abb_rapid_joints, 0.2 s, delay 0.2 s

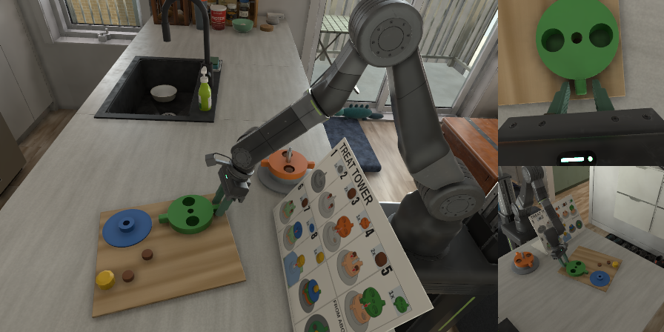R joints 4 44 91 23 23 -39, 612 -66 30, 41 12 -91, 28 -96 0, 36. Torso joints 527. Base. Camera 559 536 697, -3 -76 -65, -100 0 5
MoveAbsJ [4.1,44.1,90.9,22.6,22.9,-39.4], vmax, fine, tool0;
g_MoveTo 36.0;
Set_torso [526.9];
Set_base [0.0,0.0,0.0];

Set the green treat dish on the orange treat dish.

MoveAbsJ [4.2,44.7,90.7,22.9,22.7,-40.0], vmax, fine, tool0;
g_MoveTo 0.0;
Set_base [-0.1,0.0,0.0];
